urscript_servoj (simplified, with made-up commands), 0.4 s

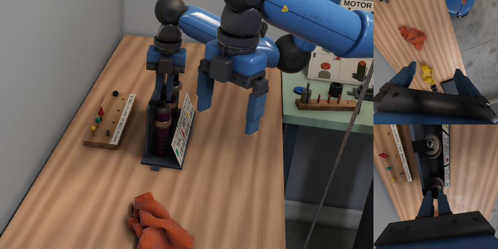R joints 48 9 104 0 -112 -86, 350 -512 189, 1 0 -100, -63 78 -1, 15. L joints -32 61 52 0 -113 32, 626 -121 396, 0 0 -100, 0 100 0, 94. Torso joints 812. Base. Camera 1371 385 881, -68 -54 -50, -66 75 8
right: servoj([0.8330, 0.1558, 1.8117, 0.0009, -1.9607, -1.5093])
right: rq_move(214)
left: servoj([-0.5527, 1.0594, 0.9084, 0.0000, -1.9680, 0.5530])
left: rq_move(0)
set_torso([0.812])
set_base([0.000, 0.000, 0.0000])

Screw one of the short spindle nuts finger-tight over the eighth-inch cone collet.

right: servoj([0.8322, 0.1541, 1.8064, -0.0016, -1.9573, -0.6069])
right: rq_move(229)
left: servoj([-0.5532, 1.0613, 0.9047, -0.0002, -1.9665, 0.5534])
set_base([0.000, 0.000, -0.0002])
